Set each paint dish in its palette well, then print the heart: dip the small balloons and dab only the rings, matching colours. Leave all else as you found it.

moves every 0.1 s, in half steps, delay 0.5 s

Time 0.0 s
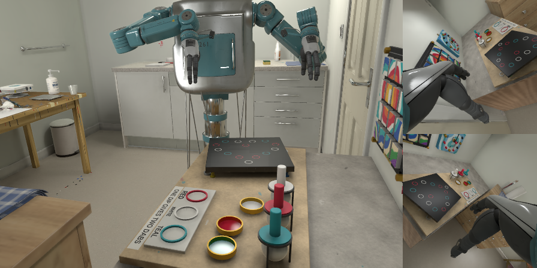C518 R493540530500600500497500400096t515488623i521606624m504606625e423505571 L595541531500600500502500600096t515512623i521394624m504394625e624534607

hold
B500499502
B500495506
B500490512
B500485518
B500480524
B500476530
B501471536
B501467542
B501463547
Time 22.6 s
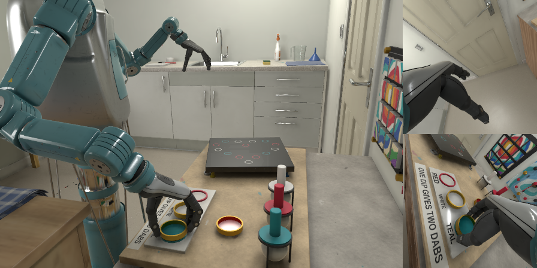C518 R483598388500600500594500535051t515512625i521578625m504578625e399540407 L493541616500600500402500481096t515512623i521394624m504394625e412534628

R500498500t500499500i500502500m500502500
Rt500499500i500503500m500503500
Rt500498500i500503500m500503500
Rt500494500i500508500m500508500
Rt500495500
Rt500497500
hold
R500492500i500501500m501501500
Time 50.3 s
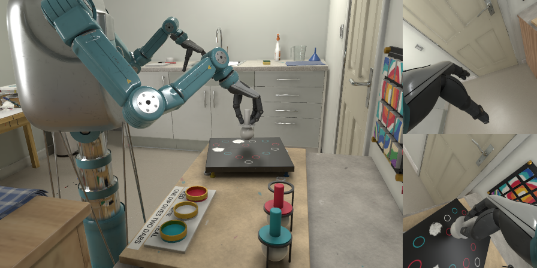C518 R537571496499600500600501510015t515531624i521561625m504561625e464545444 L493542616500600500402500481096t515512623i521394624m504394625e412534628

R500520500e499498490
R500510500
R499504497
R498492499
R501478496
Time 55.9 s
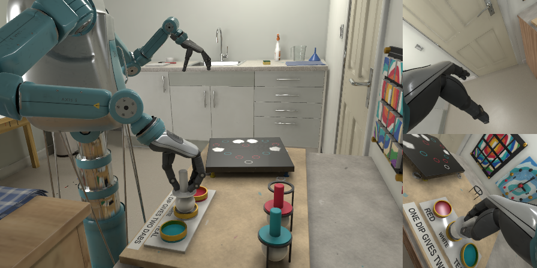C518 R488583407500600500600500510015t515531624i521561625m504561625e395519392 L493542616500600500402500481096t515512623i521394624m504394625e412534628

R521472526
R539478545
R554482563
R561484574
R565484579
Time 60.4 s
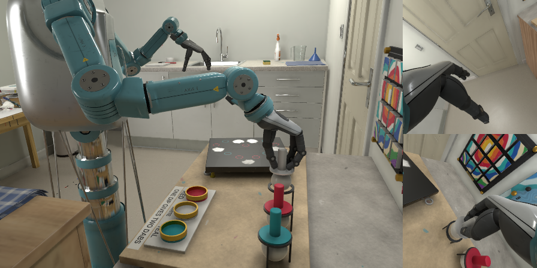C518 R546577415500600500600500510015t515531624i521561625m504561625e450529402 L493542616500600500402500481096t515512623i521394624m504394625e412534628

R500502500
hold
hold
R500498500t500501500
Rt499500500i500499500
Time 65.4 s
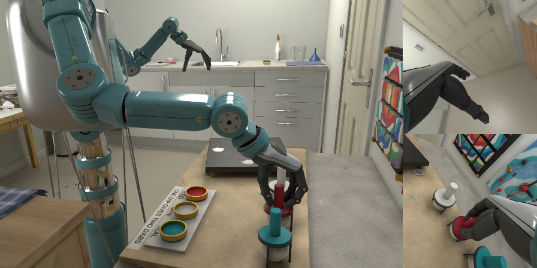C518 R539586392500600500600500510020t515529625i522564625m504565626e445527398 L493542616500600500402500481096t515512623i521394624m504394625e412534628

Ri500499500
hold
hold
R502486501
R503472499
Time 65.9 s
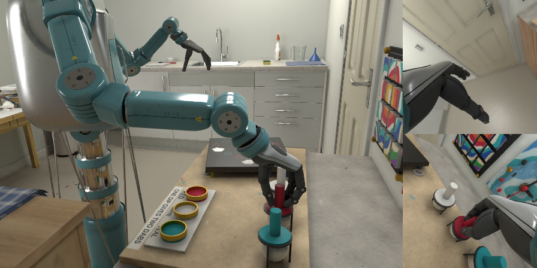C518 R539586392500600500600500510015t515531625i521562625m504560625e445527398 L493542616500600500402500481096t515512623i521394624m504394625e412534628

R501452498
R497442501
R487444508
R475454519
R454472537
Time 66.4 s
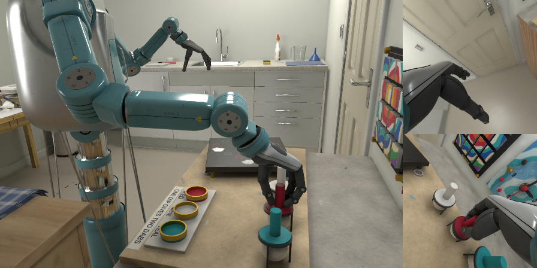C518 R539585392500600500600500510015t515531624i521562625m504561625e445527398 L493542616500600500402500481096t515512623i521394624m504394625e412534628

R436484549
R425494558
R421498561
R420504562
R419506561
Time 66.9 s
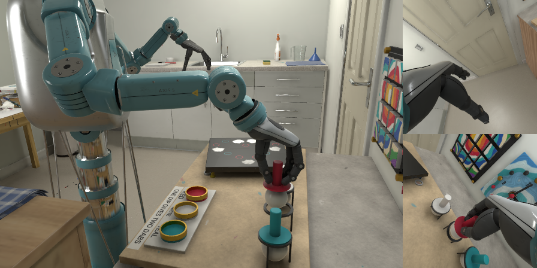C518 R537572394500600500600500510015t515532624i521562625m504561625e441521393 L493542616500600500402500481096t515512623i521394624m504394625e412534628

R419508561
R421508561
R427510555
R436510549
R454510537
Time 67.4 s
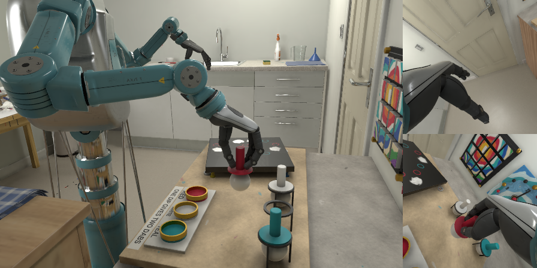C518 R518570408500600500600500509015t515532624i521562625m504561625e424521389 L493542616500600500402500481096t515512623i521394624m504394625e412534628

R470508523
R486504510
hold
hold
R499514502
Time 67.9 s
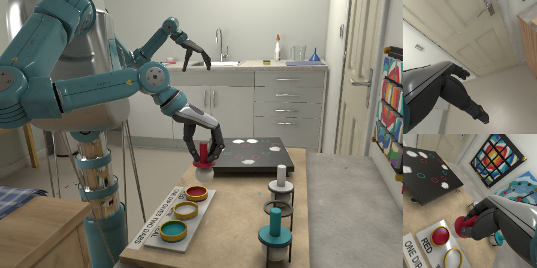C518 R499572423500600500600500509015t515532624i521562625m504561625e407527393 L493542616500600500402500481096t515512623i521394624m504394625e412534628

R498526503
R498538503
R499542502
R500538500
R500528500
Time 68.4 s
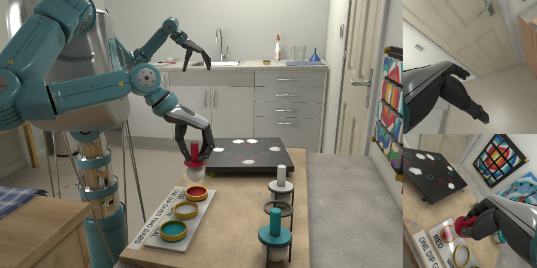C518 R495573426500600500600500509015t515532624i521562625m504561625e404528395 L493541616500600500402500481096t515512623i521394624m504394625e412534628

R500516500
hold
hold
hold
R501488498
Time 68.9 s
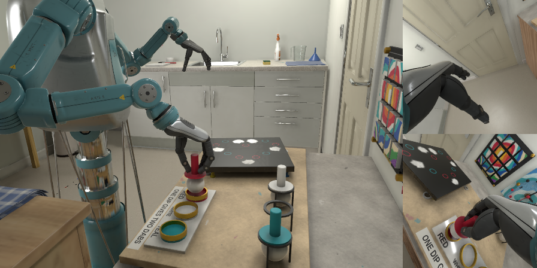C518 R494582426500600500600500510015t515532624i521562625m504561625e403531397 L493542616500600500402500481096t515512623i521394624m504394625e412534628

R502474501
R511468512
R524472525
R545474544
R560478561
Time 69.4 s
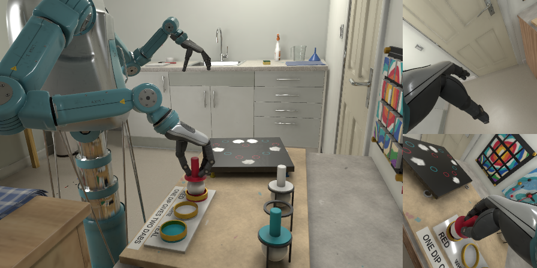C518 R494584426500600500600500510014t515532624i521562625m504561625e403531398 L493542616500600500402500481096t515512623i521394624m504394625e412534628

R569482573
R573484578
R575484579
R577486580
R577486580
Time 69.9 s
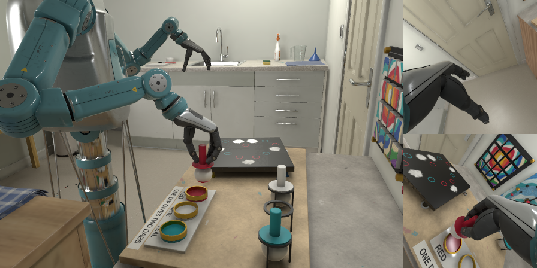C518 R501577433500600500600500510014t515532624i521562625m504561625e410533397 L493541616500600500402500481096t515512623i521394624m504394625e412534628

R577488580
R577490580
R577490580
R577492580
R575494579
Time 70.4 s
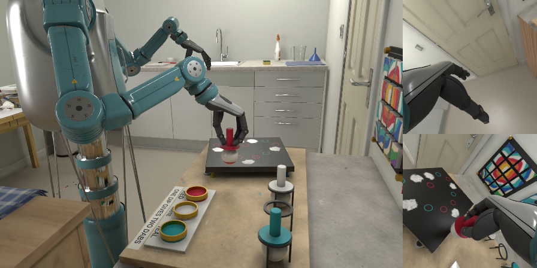C518 R520573453499600500600501509014t515532624i521562625m504561625e436542408 L493541616500600500402500481096t515512623i521394624m504394625e412534628

R575496579
R575498579
R569500573
R560504561
R543510543
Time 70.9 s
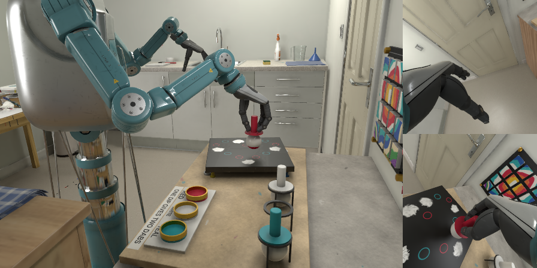C518 R540571474499600500600501510014t515532624i521562625m504561625e458544429 L493541616500600500402500481096t515512623i521394624m504394625e412534628

R527518528
R514526512
R505530503
R500528500
R500520500
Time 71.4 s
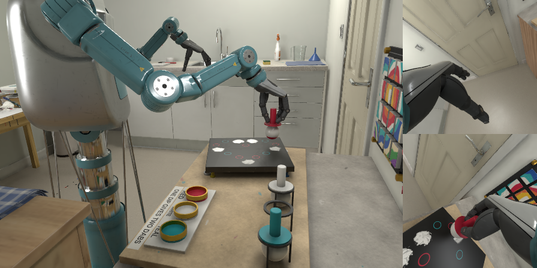C518 R558571493499600500600501510014t515532624i521562625m504561625e473537449 L493542616500600500402500481096t515512623i521394624m504394625e412534628

R500512500
R498506499
R498492499
R497478498
R484472499
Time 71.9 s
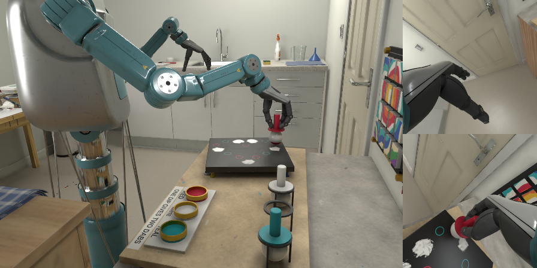C518 R560577495500600500600500510014t515532624i521562625m504561625e475536454 L493542616500600500402500481096t515512623i521394624m504394625e412534628

R467476499
R441486499
R421490500
R412494502
R418498501
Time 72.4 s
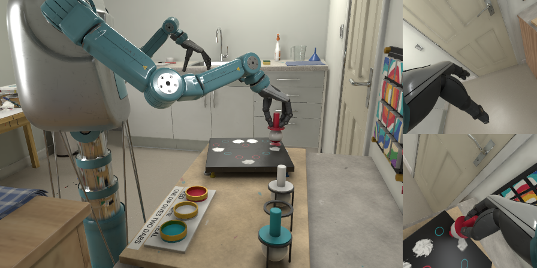C518 R560574495500600500600500510015t515532624i521562625m504561625e475536454 L493542616500600500402500481096t515512623i521394624m504394625e412534628

R440506501
R461512501
R481522499
R493530500
R500528500
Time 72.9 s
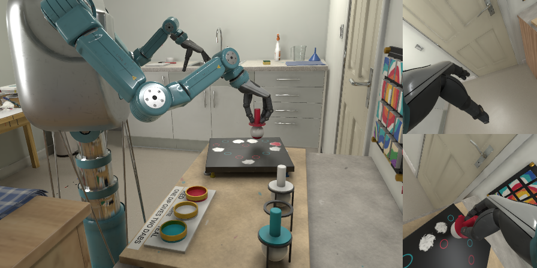C518 R542571496501600500600499510014t515532624i521562625m504561625e466543448 L493541616500600500402500481096t515512623i521394624m504394625e412534628

R502520501
hold
hold
hold
R500492500
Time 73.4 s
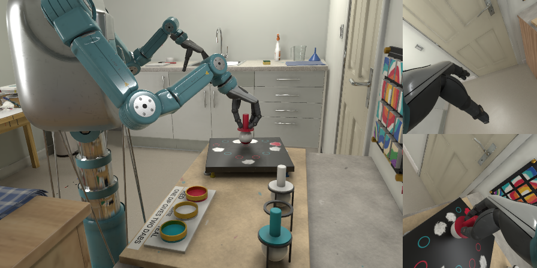C518 R535576495500600500600500510014t515532624i521562625m504561625e459548445 L493542616500600500402500481096t515512623i521394624m504394625e412534628

R498478496
R493472486
R483480472e495498468
R469488448
R458494429
R451496415
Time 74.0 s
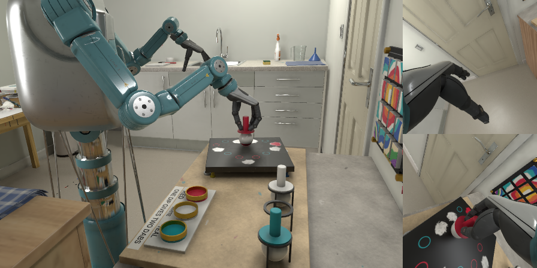C518 R535577496500600500600500510015t515531624i521562625m504561625e459548445 L493542616500600500402500481096t515512623i521394624m504394625e412534628

R448498412
R447500410
R447502410
R447502410
R447504410
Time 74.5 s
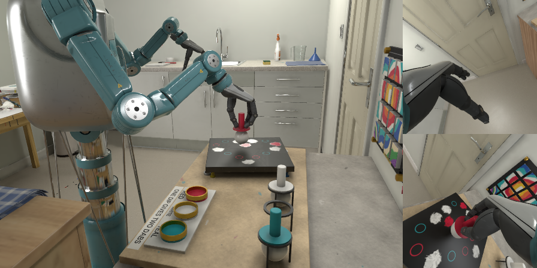C518 R529572486500600500600500510015t515531624i521562625m504561625e455548435 L493542616500600500402500481096t515512623i521394624m504394625e412534628

R447504410
R447506410
R447506410
R448508412
R451510419
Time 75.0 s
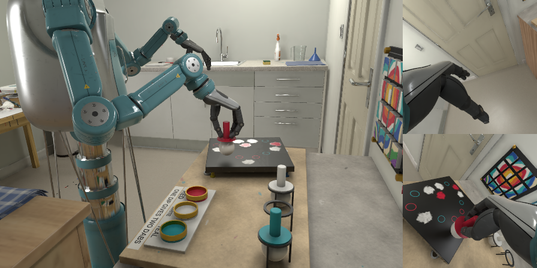C518 R515572462500600500600500510015t515531624i521562625m504561625e438545414 L493542616500600500402500481096t515512623i521394624m504394625e412534628

R457514428
R469518446
R480522465
R491532484
R498538496
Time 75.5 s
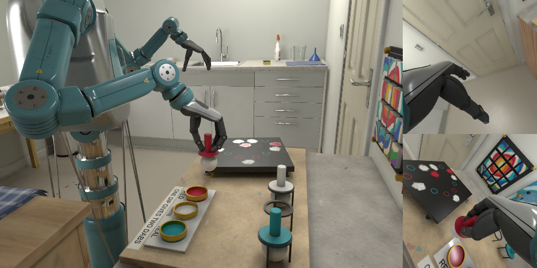C518 R502573439500600500600500510015t515531624i521562625m504561625e416533396 L493541616500600500402500481096t515512623i521394624m504394625e412534628

R500534500
R500522500
R500512500
hold
hold
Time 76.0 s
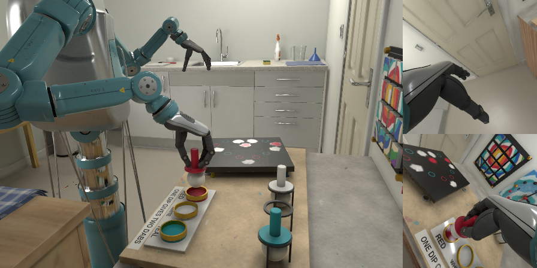C518 R494579426500600500600500510015t515531624i521562625m504561625e404527394 L493542616500600500402500481096t515512623i521394624m504394625e412534628

hold
R500488500
R501472503
R503466517
R508470534
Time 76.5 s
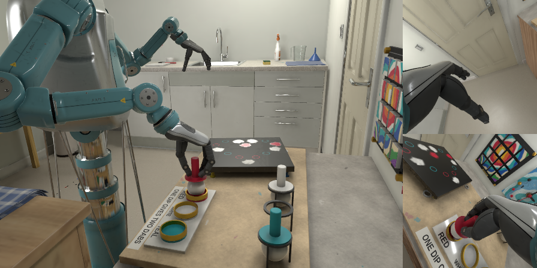C518 R494584426500600500600500510014t515531624i521562625m504561625e404529395 L493541616500600500402500481096t515512623i521394624m504394625e412534628

R514474562
R519476587
R522478601
R523480606
R523484609
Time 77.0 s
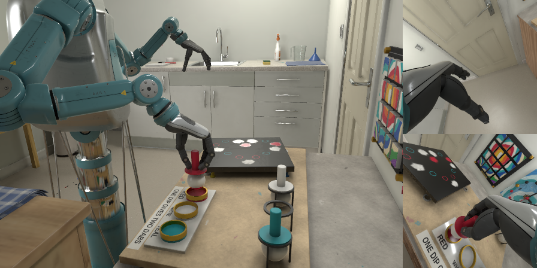C518 R495579429500600500600500510015t515531624i521562625m504561625e404528395 L493541616500600500402500481096t515512623i521394624m504394625e412534628

R525486610
R525488610
R524490612
R522492611
R522494608
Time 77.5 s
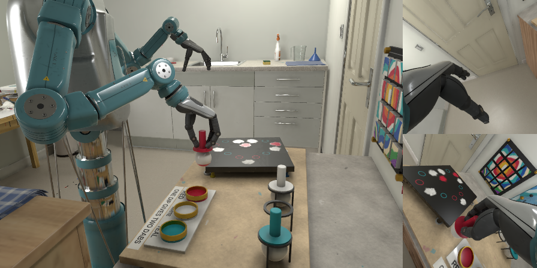C518 R500573452500600500600500509015t515531624i521562625m504561625e419539402 L493541616500600500402500481096t515512623i521394624m504394625e412534628

R522498601
R519502587
R514508562
R509516540
R504524519
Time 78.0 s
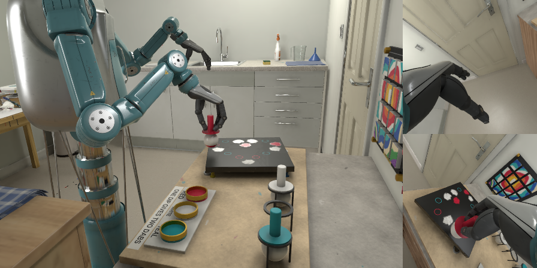C518 R506570481500600500600500509015t515531624i521562625m504561625e438551425 L493541616500600500402500481096t515512623i521394624m504394625e412534628

R500530507
R498528499
R499522497
hold
R500504500
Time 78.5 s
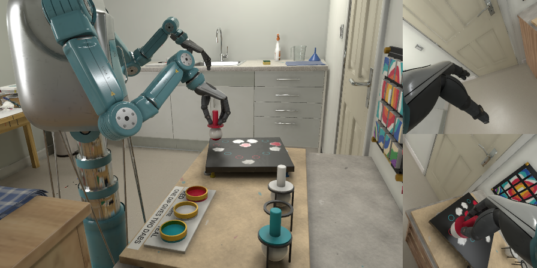C518 R510573499500600500600500510015t515531624i521562625m504561625e446554442 L493542616500600500402500481096t515512623i521394624m504394625e412534628

R500492500
R499478497
R506472487
R515476474
R529482452
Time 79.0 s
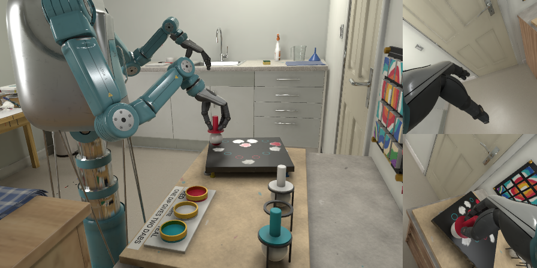C518 R510577499500600500600500510014t515531624i521562625m504560625e444555442 L492541616500600500402500481096t515512623i521394624m504394625e412534628

R539488434
R545492422
R546496420
R544498426e510478449
R539502434
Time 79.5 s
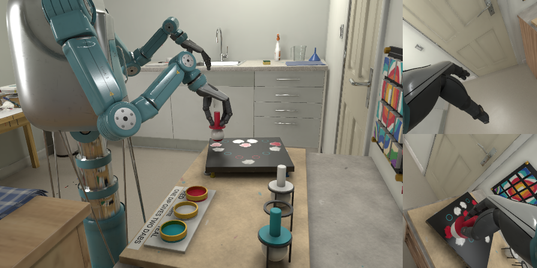C518 R512572495500600500600500510015t515531624i521562625m504561625e446554441 L493542616500600500402500481096t515512623i521394624m504394625e412534628

R528506451
R518512469
R509522487
R503530495
R500528500
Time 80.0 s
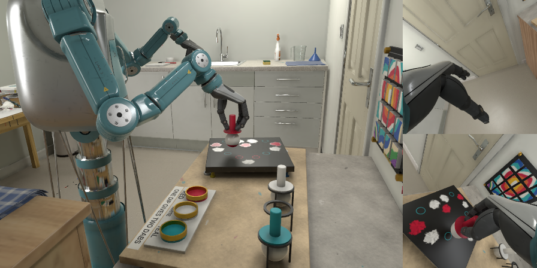C518 R523571476500600500600500510015t515531624i521562625m504561625e449549429 L493542616500600500402500481096t515512623i521394624m504394625e412534628

R500520500
R499510502
hold
hold
hold
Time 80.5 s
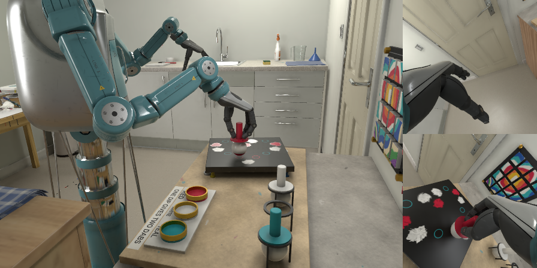C518 R527576470500600500600500510015t515531624i521562625m504561625e448548425 L493542616500600500402500481096t515512623i521394624m504394625e412534628

hold
R498490499
R497476498
R492472487
R482480476
R467488456
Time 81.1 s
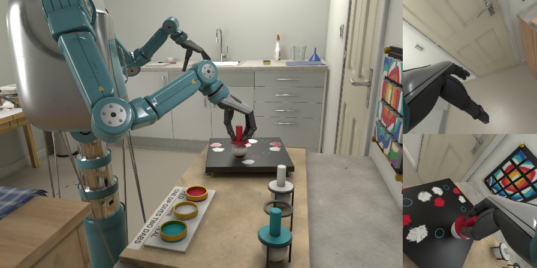C518 R527577470500600500600500510014t515531624i521562625m504560625e447548425 L493542616500600500402500481096t515512623i521394624m504394625e412534628

R454494438
R446498426
R442502421
R442504421
R441504422
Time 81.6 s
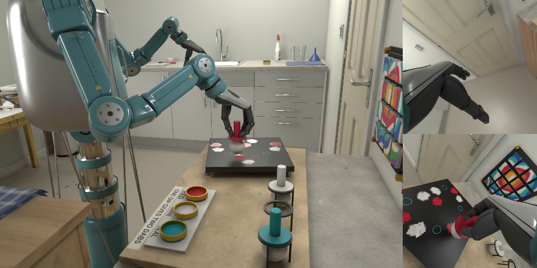C518 R524573467500600500600500510015t515531624i521562625m504561625e446547422 L493542616500600500402500481096t515512623i521394624m504394625e412534628

R441506422
R443508424
R447510429
R454512436
R466518453
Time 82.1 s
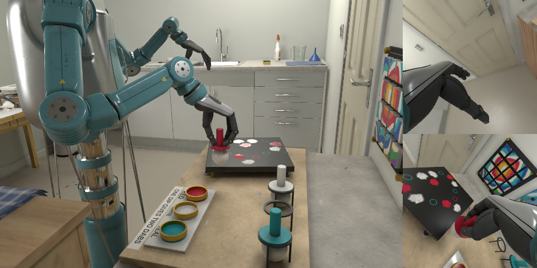C518 R510573447500600500600500510015t515531624i521562625m504561625e429541406 L493542616500600500402500481096t515512623i521394624m504394625e412534628

R478524471
R490532486
R496538495
R498534499
R500524500
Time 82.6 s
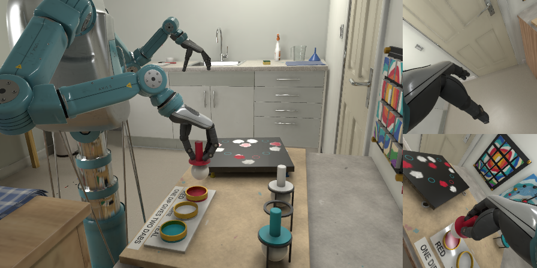C518 R496575429500600500600500510015t515531624i521562625m504561625e408531396 L493542616500600500402500481096t515512623i521394624m504394625e412534628

R500512500
hold
hold
R500486500
R503472502
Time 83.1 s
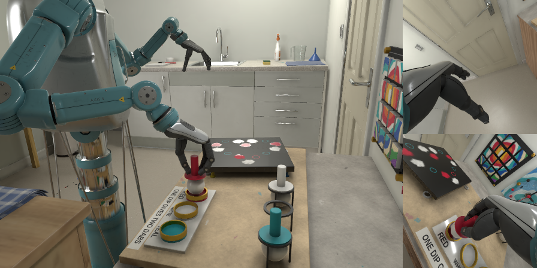C518 R494583426500600500600500510015t515531624i521562625m504561625e402531397 L493542616500600500402500481096t515512623i521394624m504394625e412534628

R514468512
R527474525
R547478545
R564480559
R576482570
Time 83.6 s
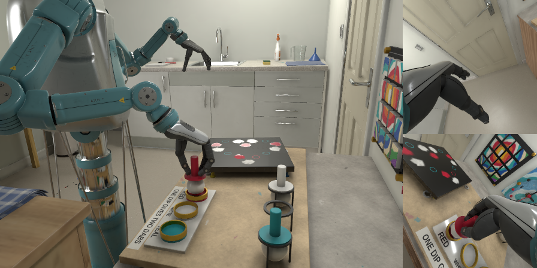C518 R494582426500600500600500510015t515531624i521562625m504561625e402531397 L493542616500600500402500481096t515512623i521394624m504394625e412534628

R580482575
R581484578
R582484579
R582486579
R582488576
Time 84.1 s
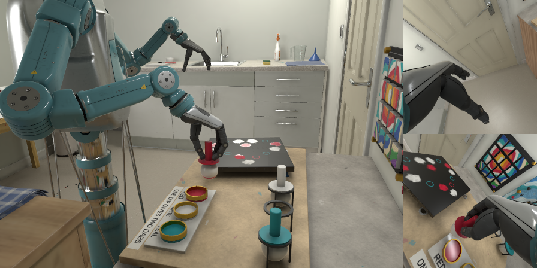C518 R505576437500600500600500509015t515531624i521562625m504561625e415535398 L493541616500600500402500481096t515512623i521394624m504394625e412534628

R575492571
R564494562
R547500545
R530508527
R514520512
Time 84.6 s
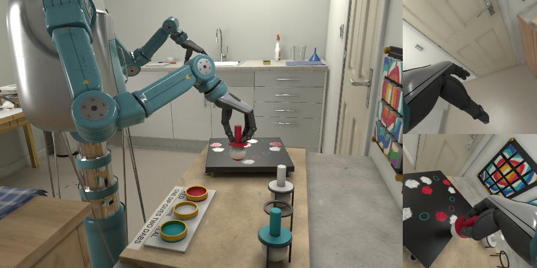C518 R526572457499600500600501509015t515531624i521562625m504561625e442543412 L493541616500600500402500481096t515512623i521394624m504394625e412534628

R505528503
R499528502
R500520500
R500510500
hold
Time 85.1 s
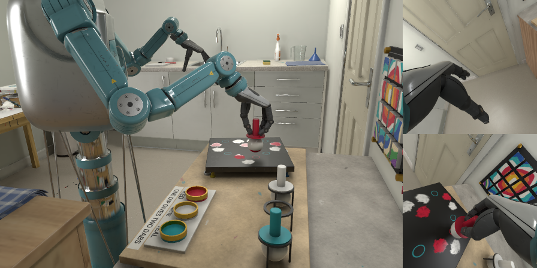C518 R539573469499600500600501510015t515531624i521562625m504561625e457544427 L493542616500600500402500481096t515512623i521394624m504394625e412534628

R498506499
hold
hold
R498490499
R499472497
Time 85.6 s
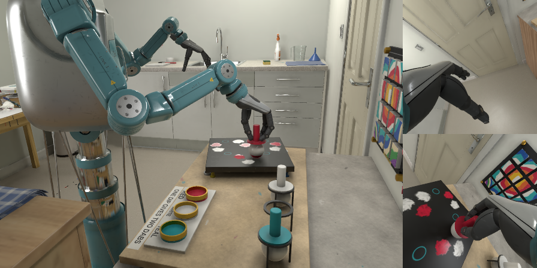C518 R540577469500600500600500510014t515531624i521562625m504560625e456545428 L492541616500600500402500481096t515512623i521394624m504394625e412534628

R501450484
R501440467
R499440440
R498446420
R499454408
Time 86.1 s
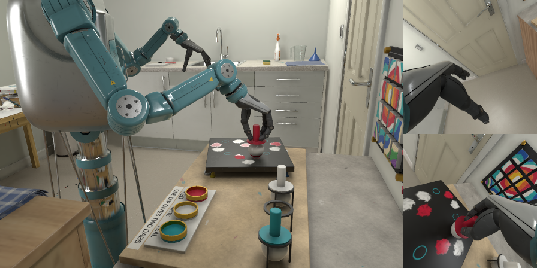C518 R539576469500600500600500510015t515531624i521562625m504561625e456545427 L493542616500600500402500481096t515512623i521394624m504394625e412534628

R499460403
R500468402
R500476399
R498484398
R498494398
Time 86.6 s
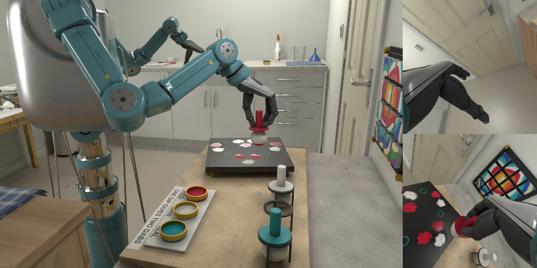C518 R539562456500600500600500510015t515531624i521562625m504561625e457540419 L493541616500600500402500481096t515512623i521394624m504394625e412534628

R498504398
R500512399
R500520399
R500530402
R499540408
